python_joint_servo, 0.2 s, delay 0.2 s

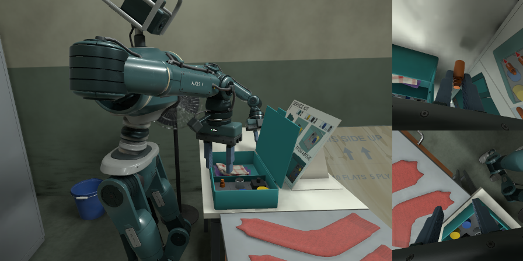R joints 117 70 -122 133 93 -78 -7, 330 -264 1024, 1 2 -100, -92 39 0, 50. L joints 85 63 -114 93 115 -43 -60, 474 271 901, 15 -48 -86, 96 28 1, 17. Torso joints 466. Base. Camera 389 -893 1309, -18 94 -28, 98 18 -3
right.servo_j([2.044, 1.213, -2.130, 2.318, 1.616, -1.364, -0.115])
right.gripper.move(0.050)
left.servo_j([1.489, 1.092, -1.982, 1.626, 2.009, -0.743, -1.046])
left.gripper.move(0.017)
torso.move(0.466)
base.move(0.000, 0.000, 0.000)

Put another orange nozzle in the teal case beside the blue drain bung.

right.servo_j([2.048, 1.214, -2.127, 2.319, 1.620, -1.368, -0.116])
left.servo_j([1.533, 1.121, -1.992, 1.645, 2.021, -0.777, -1.049])
left.gripper.move(0.011)
torso.move(0.465)
